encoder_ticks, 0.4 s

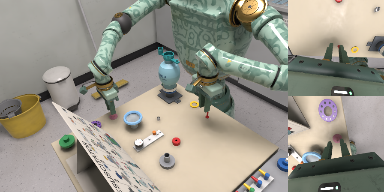R joints 90 -3 -91 43 113 -98 -100, 609 -8 50, 0 1 -100, -6 -100 -1, 26. L joints 56 67 -51 137 118 -122 -85, 357 275 102, 0 -1 -100, -17 -98 1, 20. Torso joints 264. Base. Camera 881 707 712, -41 -66 -63, -80 59 -10
3071,2015,1012,2537,3335,937,908,26,2681,2807,1463,3604,3390,661,1082,20,264,0,0,2048

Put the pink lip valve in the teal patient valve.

3067,2023,1010,2550,3330,943,911,26,2681,2806,1463,3604,3390,660,1083,20,264,0,0,2048
